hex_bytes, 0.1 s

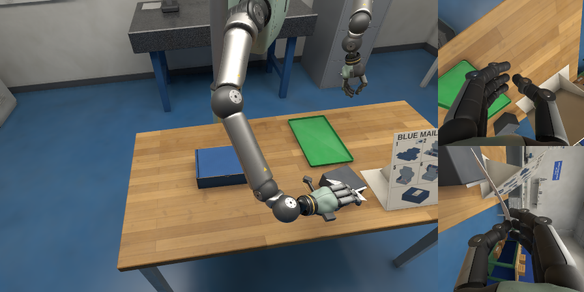R 382 683 411, 95 20 25, 20 -98 6, 0, tips 0 -7 144, 23 4 146, 0 6 147, -23 2 145. L 610 689 985, 32 94 -16, 82 -35 -44, 3, tips 0 11 145, 23 -10 147, 0 -10 147, -23 -10 147. Base. Camera 869, -3 72 69, 100 4 0

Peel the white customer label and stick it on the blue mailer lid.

7FD7FE804800800800FFF800800800800800800800800800800800800801803804800800800F8F8008008008008008008008008008008008007A17C3774
